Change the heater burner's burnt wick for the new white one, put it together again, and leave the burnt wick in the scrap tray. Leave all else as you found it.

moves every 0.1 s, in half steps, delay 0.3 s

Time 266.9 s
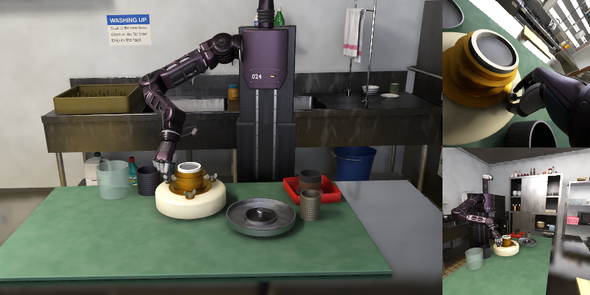C519 R455628552500600500471500404021t512517605i513563605m506537555r492535548l481535544e434568635

Rr500499503l500500501
Rl500500501
hold
Rr500501501l501500501
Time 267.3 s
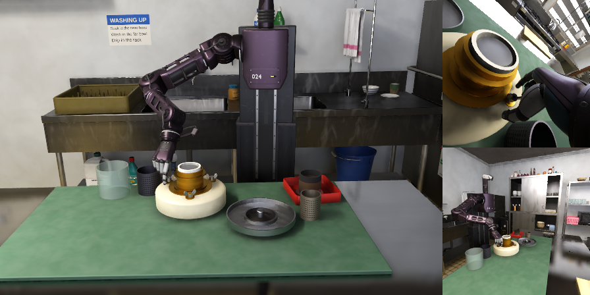C519 R455628552500600500471500404037t512505604i512573605m506537561r492533553l481534548e434568635

R500498502500498500500
R501498506500494500500
R502496508500490500500l500500501
R500496508500490500500
R499496506500490500500l500499501
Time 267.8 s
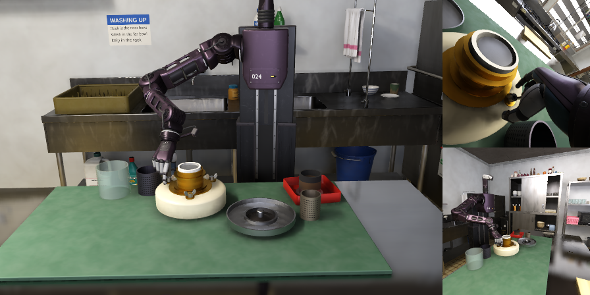C519 R455628552500600500472500404037t512505604i512573605m506536562r492534555l482534549e434568635

R502498508500490500500
R502498508500490500500
R500496508500490500500
R499496506500490500500
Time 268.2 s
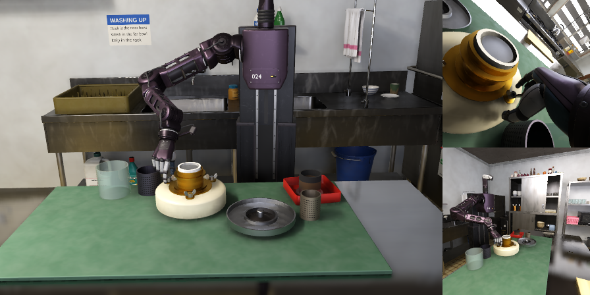C519 R454627554500600500479500402037t512505604i512573605m506536562r492534555l482533550e433566636

R499496506500490500500
R499496506500492500500
R502496508500492500500
R502496508500490500500
